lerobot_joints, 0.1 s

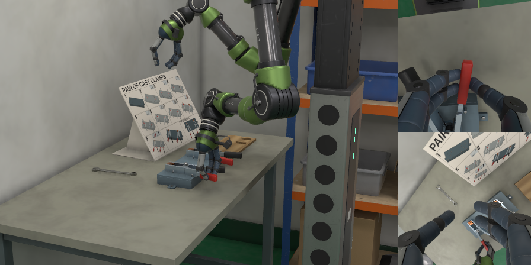R joints -15 6 131 22 -87 152, 508 -57 1168, 24 9 -97, -62 -75 -23, 27, tips 0 -23 146, 12 22 146, -12 21 146. L joints -41 -24 108 -32 -102 -62, 252 139 853, -2 -5 -100, 18 98 -5, 8, tips 0 13 144, 12 -12 147, -12 -13 146. Torso joints 772. Base. Camera -480 1904 1549, 38 -88 -28, -92 -40 0
{"right_j1.pos": -15.4, "right_j2.pos": 6.1, "right_j3.pos": 130.5, "right_j4.pos": 22.2, "right_j5.pos": -86.8, "right_j6.pos": 152.1, "right_grip.pos": 22, "right_thumb_x.pos": 0.0, "right_thumb_y.pos": -23.0, "right_thumb_z.pos": 145.6, "right_index_x.pos": 11.5, "right_index_y.pos": 21.5, "right_index_z.pos": 146.4, "right_middle_x.pos": -11.5, "right_middle_y.pos": 21.5, "right_middle_z.pos": 146.2, "left_j1.pos": -40.6, "left_j2.pos": -24.4, "left_j3.pos": 107.8, "left_j4.pos": -31.9, "left_j5.pos": -102.5, "left_j6.pos": -61.6, "left_grip.pos": 6, "left_thumb_x.pos": 0.0, "left_thumb_y.pos": 12.8, "left_thumb_z.pos": 144.4, "left_index_x.pos": 11.5, "left_index_y.pos": -11.8, "left_index_z.pos": 146.6, "left_middle_x.pos": -11.5, "left_middle_y.pos": -12.9, "left_middle_z.pos": 146.1, "t1.pos": 771.6, "forward.pos": 0.0, "left.pos": 0.0, "turn_left.pos": 0.0}

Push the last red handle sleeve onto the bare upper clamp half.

{"right_j1.pos": -15.4, "right_j2.pos": 6.1, "right_j3.pos": 130.6, "right_j4.pos": 22.1, "right_j5.pos": -86.8, "right_j6.pos": 152.2, "right_grip.pos": 22, "right_thumb_x.pos": 0.0, "right_thumb_y.pos": -22.9, "right_thumb_z.pos": 145.6, "right_index_x.pos": 11.5, "right_index_y.pos": 21.4, "right_index_z.pos": 146.3, "right_middle_x.pos": -11.5, "right_middle_y.pos": 20.7, "right_middle_z.pos": 146.2, "left_j1.pos": -39.8, "left_j2.pos": -23.3, "left_j3.pos": 107.0, "left_j4.pos": -32.3, "left_j5.pos": -102.3, "left_j6.pos": -62.4, "left_grip.pos": 0, "left_thumb_x.pos": 0.0, "left_thumb_y.pos": -5.6, "left_thumb_z.pos": 136.0, "left_index_x.pos": 11.5, "left_index_y.pos": 5.1, "left_index_z.pos": 139.1, "left_middle_x.pos": -11.5, "left_middle_y.pos": 2.7, "left_middle_z.pos": 139.7, "t1.pos": 771.5, "forward.pos": 0.0, "left.pos": -0.1, "turn_left.pos": 0.0}
